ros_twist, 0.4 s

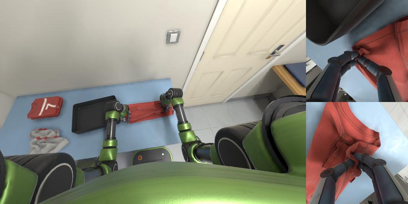R 457 -157 870, -21 -1 -98, -75 -65 16, 0, tips 0 -12 144, 12 1 145, -12 1 146. L 410 152 846, -31 0 -95, 78 -57 -25, 0, tips 0 10 145, 12 -3 147, -12 -4 146. Base. Head -8 62. Camera 97 -9 1703, 46 -7 -88, -14 -99 0

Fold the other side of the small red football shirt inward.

right_twist: {linear: {x: -0.076, y: 0.003, z: 0.048}, angular: {x: 0.02, y: -0.07, z: -0.03}}
right_gripper: {position: 0.000}
right_thumb: {thumb_x: 0.000, thumb_y: 0.000, thumb_z: 0.000}
right_index: {index_x: 0.000, index_y: 0.000, index_z: 0.000}
right_middle: {middle_x: 0.000, middle_y: 0.000, middle_z: 0.000}
left_twist: {linear: {x: 0.000, y: 0.000, z: 0.000}, angular: {x: 0.00, y: 0.00, z: 0.00}}
left_gripper: {position: 0.000}
left_thumb: {thumb_x: 0.000, thumb_y: 0.000, thumb_z: 0.000}
left_index: {index_x: 0.000, index_y: 0.000, index_z: 0.000}
left_middle: {middle_x: 0.000, middle_y: 0.000, middle_z: 0.000}
cmd_vel: {linear: {x: 0.000, y: 0.000}, angular: {z: 0.000}}
head: {pan: 0.00, tilt: 0.00}
